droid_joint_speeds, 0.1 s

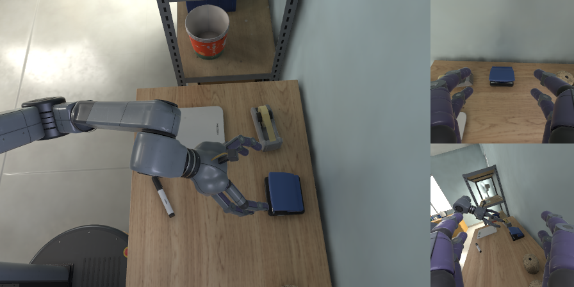R joints 29 19 5 100 100 -87 56, 691 -126 360, 17 98 -7, 95 -18 -26, 151, tips 22 -87 176, 22 87 176, -22 87 176, -22 -87 176. L joints 13 38 -4 120 -151 79 -68, 686 253 208, 74 0 -67, 0 -100 0, 124, tips 22 72 176, 22 -72 176, -22 -72 176, -22 72 176. Torso joints 667. Camera 613 35 955, -1 38 -92, 100 -4 -3

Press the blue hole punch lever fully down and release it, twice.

[0.00, 0.00, 0.00, 0.00, 0.00, 0.00, 0.00, 0.00, 0.000, 0.000, 0.000, 0.000, 0.000, 0.000, 0.000, 0.000, 0.000, 0.000, 0.000, 0.000, -0.03, 0.04, 0.04, 0.09, 0.03, 0.06, 0.04, 0.18, 0.000, 0.000, 0.000, 0.000, 0.000, 0.000, 0.000, 0.000, 0.000, 0.000, 0.000, 0.000, 0.000]
